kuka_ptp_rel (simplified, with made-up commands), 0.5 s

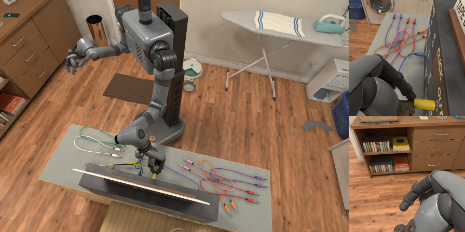R joints -6 21 -19 135 -14 -96 104, 482 -255 170, 47 30 -83, 32 -93 -16, 11, tips 17 27 124, 25 65 125, 6 44 75, -13 40 67. L joints 12 8 34 108 -39 -111 123, 360 594 177, 39 41 -83, 90 -37 24, 0, tips 14 -38 122, 24 -54 124, 6 -45 63, -14 -42 57. Torso joints 713. Base. Camera 457 823 1076, -33 -41 -85, -83 56 5

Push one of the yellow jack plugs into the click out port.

R: PTP_REL {A1 0.30, A2 -0.07, A3 -0.22, A4 -0.25, A5 -0.14, A6 -0.17, A7 0.08}
R: GRIP(11.1)
L: PTP_REL {A1 1.20, A2 1.09, A3 0.42, A4 -2.36, A5 0.43, A6 0.62, A7 0.30}
L: SET_thumb({thumb_x -0.7, thumb_y 9.4, thumb_z 3.7})
L: SET_index({index_x 0.6, index_y -7.5, index_z 4.6})
L: SET_middle({middle_x 0.0, middle_y -0.5, middle_z 1.7})
L: SET_ring({ring_x -0.1, ring_y 0.0, ring_z 1.1})
